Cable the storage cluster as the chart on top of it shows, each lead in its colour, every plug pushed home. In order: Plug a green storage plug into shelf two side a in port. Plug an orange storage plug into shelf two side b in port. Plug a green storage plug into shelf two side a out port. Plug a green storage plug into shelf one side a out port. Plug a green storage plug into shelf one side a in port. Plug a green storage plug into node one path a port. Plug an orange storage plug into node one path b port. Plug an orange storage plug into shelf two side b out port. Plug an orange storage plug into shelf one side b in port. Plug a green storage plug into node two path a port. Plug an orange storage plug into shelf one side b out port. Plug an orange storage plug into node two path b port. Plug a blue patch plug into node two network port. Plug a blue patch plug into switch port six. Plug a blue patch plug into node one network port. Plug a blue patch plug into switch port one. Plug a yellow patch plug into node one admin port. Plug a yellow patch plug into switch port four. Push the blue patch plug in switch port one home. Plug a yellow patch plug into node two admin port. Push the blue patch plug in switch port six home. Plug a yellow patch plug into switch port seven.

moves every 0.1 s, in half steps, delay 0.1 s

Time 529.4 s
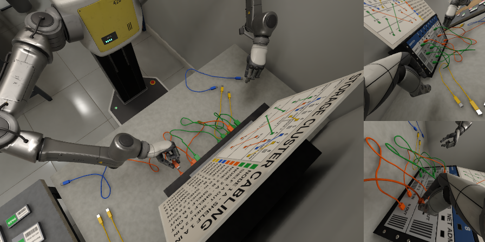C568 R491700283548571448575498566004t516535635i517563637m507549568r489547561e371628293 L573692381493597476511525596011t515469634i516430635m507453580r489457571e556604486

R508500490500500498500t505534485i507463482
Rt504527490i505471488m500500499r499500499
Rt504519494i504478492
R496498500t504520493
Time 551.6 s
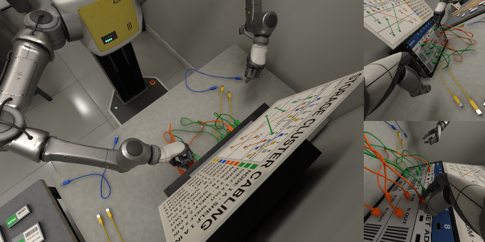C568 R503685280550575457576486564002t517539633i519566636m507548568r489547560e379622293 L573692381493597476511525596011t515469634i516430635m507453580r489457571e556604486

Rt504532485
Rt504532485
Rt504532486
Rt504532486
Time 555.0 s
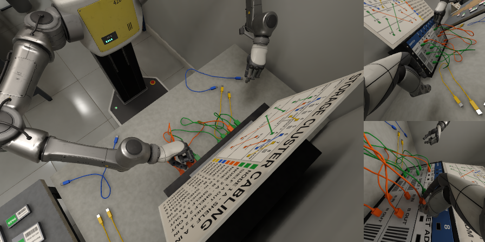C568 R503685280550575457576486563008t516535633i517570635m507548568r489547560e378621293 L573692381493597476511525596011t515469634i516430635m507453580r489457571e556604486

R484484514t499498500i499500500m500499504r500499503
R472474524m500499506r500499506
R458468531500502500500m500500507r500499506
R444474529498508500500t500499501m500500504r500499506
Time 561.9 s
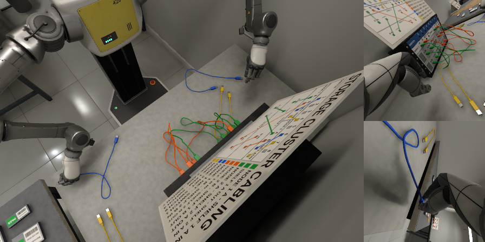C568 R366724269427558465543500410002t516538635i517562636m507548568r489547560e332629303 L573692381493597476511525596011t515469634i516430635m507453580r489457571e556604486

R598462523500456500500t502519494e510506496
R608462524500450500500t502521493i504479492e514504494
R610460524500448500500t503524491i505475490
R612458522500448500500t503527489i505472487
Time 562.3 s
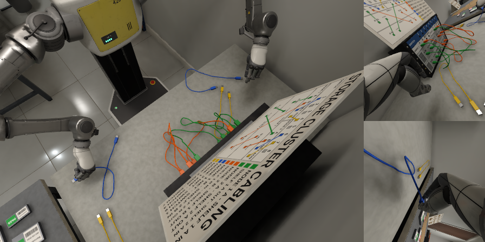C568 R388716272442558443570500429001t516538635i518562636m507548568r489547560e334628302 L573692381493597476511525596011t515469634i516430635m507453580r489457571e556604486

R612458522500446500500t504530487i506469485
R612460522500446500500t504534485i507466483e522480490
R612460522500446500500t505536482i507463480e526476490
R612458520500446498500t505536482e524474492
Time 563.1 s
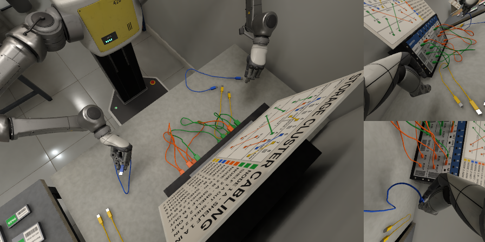C568 R440698280499557418600501500000t517539634i517562636m507548568r489547560e345620299 L573692381493597476511525596011t515469634i516430635m507453580r489457571e556604486

R612458516502446498500t504536483e534478492
R612458516502446500500t504536483e540482491
R612458516502446500500t504536483e546490491
R608458512502448498500t504536483e546500489
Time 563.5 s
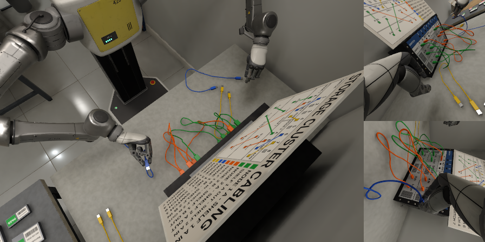C568 R465690284530557424592501538000t517539635i517562636m507548568r489547560e352615297 L573692381493597476511525596011t515469634i516430635m507453580r489457571e556604486

R600462509502454498500t504536483e546516487
R582476489500466500500t504536483
R564490471500480500500t504536483
R546500465502492498500t504536483
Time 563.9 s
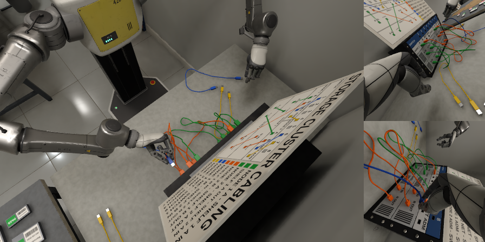C568 R486684284551557436578502563000t517539635i517562636m507548568r489547560e362616295 L573692381493597476511525596011t515469634i516430635m507453580r489457571e556603486

R530502472t504536483
R512500484t505536483
Rt504529488i506470486m500501499
R498498500t503521493i504478491r500500499
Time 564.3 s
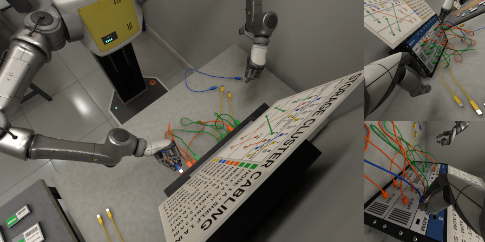C568 R492685279552558438576500565000t517539635i517562636m507548568r489547560e367622294 L573692381493597476511525596011t515469634i516430635m507453580r489457571e556604486

Rt502518494i503481492
Rt502518494
Rt503518494i497480492
hold
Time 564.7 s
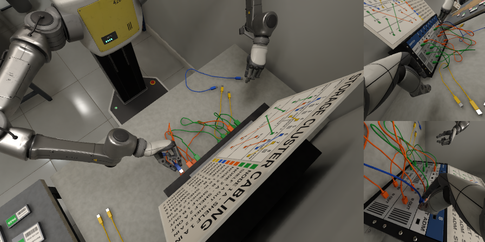C568 R492685279553558437576500564002t516538635i517562636m507549567r489547559e367622294 L573692381493597476511525596011t515469634i516430635m507453580r489457571e556604486

Ri503481493r500500501
hold
hold
R498496500504498500500
R498496498506496500500
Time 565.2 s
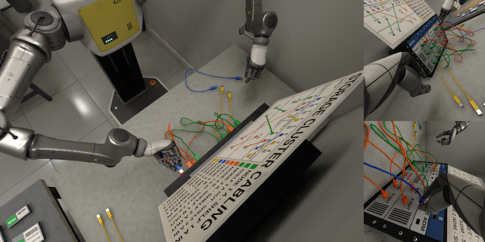C568 R492685279553558437576500564002t516538635i517562636m507549567r489547560e367622294 L573692381493597476511525596011t515469634i516430635m507453580r489457571e556604486

R500498494508496500500
R502498492506498500500
R504498492
R506498494
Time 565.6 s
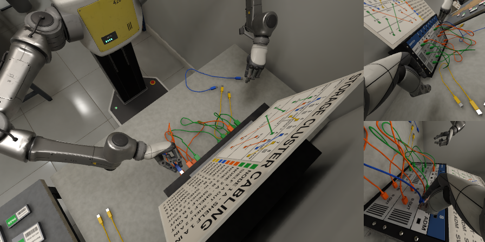C568 R493684277554561442575497566002t516538635i517562636m507549567r489547560e366624293 L573692381493597476511525596011t515469634i516430635m507453580r489457571e556604486

R506498492
R506500494
R502500496
R500498498t503522492i504477491m500500501
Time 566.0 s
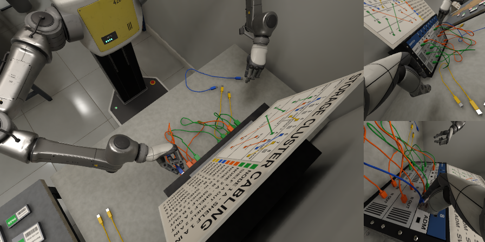C568 R494685276554561442575497566002t516538635i517562636m507549567r489547560e368625293 L573692381493597476511525596011t515469634i516430635m507453580r489457571e556604486

Rt504525490i505474488
Rt504529488i505471486
Rt505532486i505467484
R500498498t506537483i507464481
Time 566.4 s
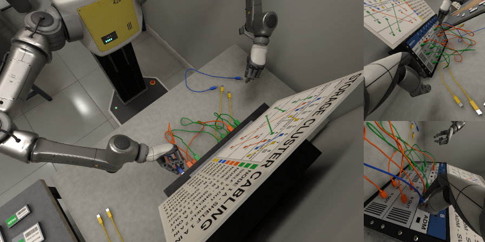C568 R494685276554561442575497566001t516538635i518562636m507549568r489547560e368625293 L573692381493597476511525596011t515469634i516430635m507453580r489457571e556604486

R502500494t505537483
R506500490t506536483
R508500488t506536483
R506500488t506536483
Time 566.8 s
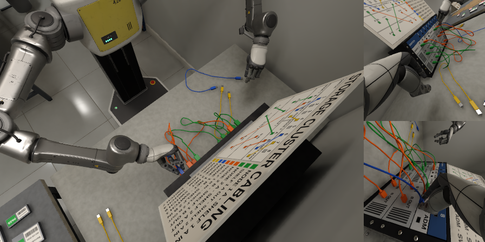C568 R495685275554561442575497566001t516538635i517562636m507549568r489547560e368626293 L573692381493597476511525596011t515469634i516430635m507453580r489457571e556604486

R506500488t506536483
Rt506536483
Rt506536483
Rt506536483
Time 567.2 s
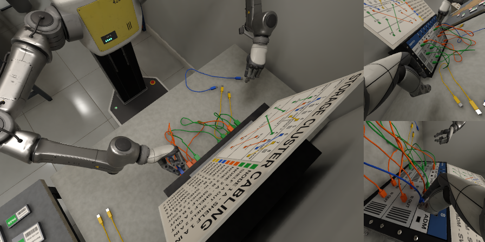C568 R495685275554561442575497566001t517539635i517562636m507549568r489547560e369627293 L573692381493597476511525596011t515469634i516430635m507453580r489457571e556604486

Rt506536483
R504500490t506536483i508463480
R502500488t506536483
R502500486t506536483
R504498486t506535483
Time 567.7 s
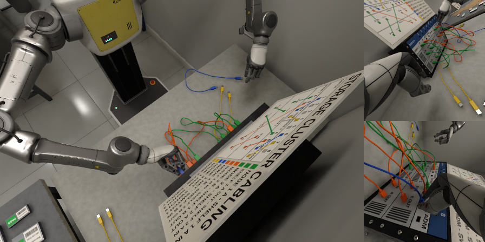C568 R495685275554561442575497567001t517539635i517562636m507549568r489547560e369627293 L573692381493597476511525596011t515469634i516430635m507453580r489457571e556604486

R508496490t506535483
R510498492500502500500t506535483
R510502492t506535483
R506504494t506536483
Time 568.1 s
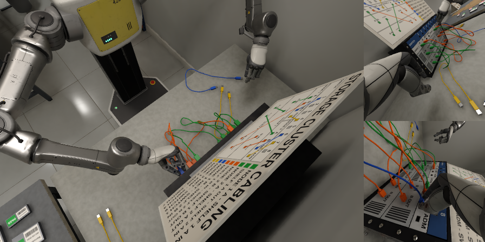C568 R496685274554561442575497566001t517538634i517562636m507549568r489547560e370626293 L573692381493597476511525596011t515469634i516430635m507453580r489457571e556604486

R502506492t506536483
R500504490t506536483
R500500488t506536483
R502498490t506535483
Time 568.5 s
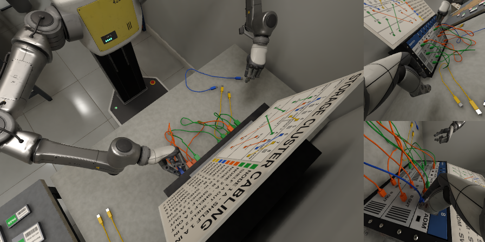C568 R496685274554561442575497566001t517539634i517562636m507549568r489547560e370627293 L573692381493597476511525596011t515469634i516430635m507453580r489457571e556604486

R504496492t506535483
R504498492t506535483
R504502492t506535483
Rt506535483
Rt506535483
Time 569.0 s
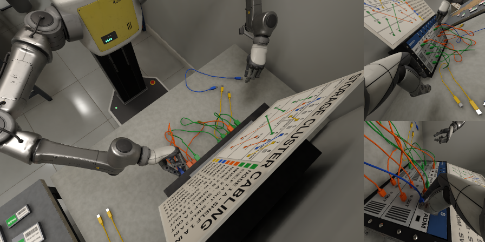C568 R496685274554561442575497566001t517539634i517562636m507549568r489547560e370626293 L573692381493597476511525596011t515469634i516430635m507453580r489457571e556604486

Rt505535483
Rt505535483
Rt505535483
R500500498t505535483
R496498504t505535483
R496498504t506535483
Rt506536483
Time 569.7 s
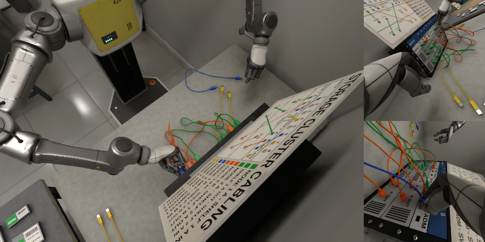C568 R496685274554561442575497566001t517538634i517561636m507549568r489547560e369626293 L574692381493597476511525596011t515469634i516430635m507453580r489457571e556604486

Rt505533486i507466483
Rt504526490i505473488m500500499r500500499
Rt502516495i503482494
R496498502t501506498i501494498
Rt500501500i499500500m500500501r500500501
Rt500500499i500501500m500500501r500500501
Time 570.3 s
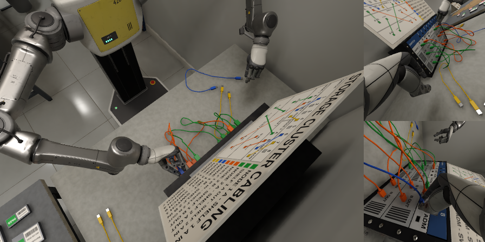C568 R496685274554561442575497566003t516537635i517563637m507549567r489547560e369626293 L573692381493597476511525596011t515469634i516430635m507453580r489457571e556604486

hold
Rt500500499i500500499
Rt500498500i500502499
Rt499494500i499506499m500499503r500499503
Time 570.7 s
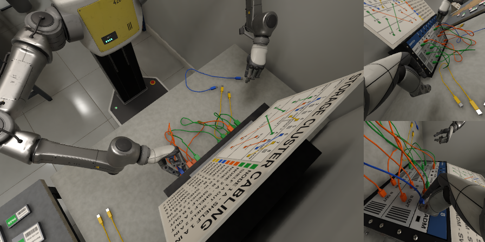C568 R496685274554561442575497566005t516536634i517564636m507549568r489547560e369626293 L573692381493597476511525596011t515469634i516430635m507453580r489457571e556604486

Rt499495500i499506499m500499504r500499506
Rt500498500i500503499m500498508r500499506
R496496504t500501500i500501500m500499504r500499506
R486488514t500502500m500498505r500498505
